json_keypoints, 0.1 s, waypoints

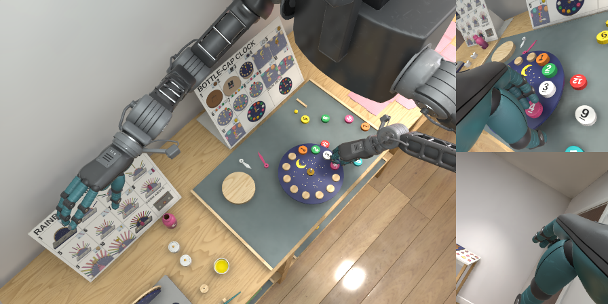R 747 -83 649, 72 16 -67, 67 6 74, 96, tips 15 -12 123, 21 106 124, 4 106 125, -13 107 122. L 58 122 84, 0 0 -100, -72 70 0, 43, tips 14 -17 124, 24 -75 125, 6 -75 126, -10 -41 59. Base. Camera 677 313 1439, -24 -34 -91, -71 70 -8
{"right": {"points": [660.6, -102.6, 729.9, 708.1, -86.9, 606.4, 786.3, -79.8, 691.8], "thumb": [15.0, -12.1, 123.0], "index": [21.1, 105.7, 124.2], "middle": [4.0, 106.4, 125.3], "ring": [-12.5, 106.7, 121.6]}, "left": {"points": [57.7, 121.6, 204.1, 35.5, 143.9, 84.0, 81.0, 99.8, 84.1], "thumb": [14.5, -16.9, 124.5], "index": [24.4, -75.3, 125.2], "middle": [6.0, -75.2, 125.5], "ring": [-10.1, -40.8, 59.4]}, "base": [0.0, 0.0, 0.000]}

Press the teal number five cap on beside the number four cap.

{"right": {"points": [659.9, -103.3, 729.4, 707.4, -87.6, 605.9, 785.6, -80.6, 691.3], "thumb": [14.9, -12.0, 123.1], "index": [21.1, 105.6, 124.3], "ring": [-12.6, 106.7, 121.6]}, "left": {"points": [15.7, 143.2, 187.1, -7.5, 166.6, 67.0, 40.2, 120.3, 67.1], "thumb": [15.3, -15.8, 124.4], "index": [24.3, -76.9, 125.1], "middle": [6.0, -77.2, 125.5], "ring": [-10.1, -39.8, 65.4]}, "base": [0.2, 0.0, 0.000]}
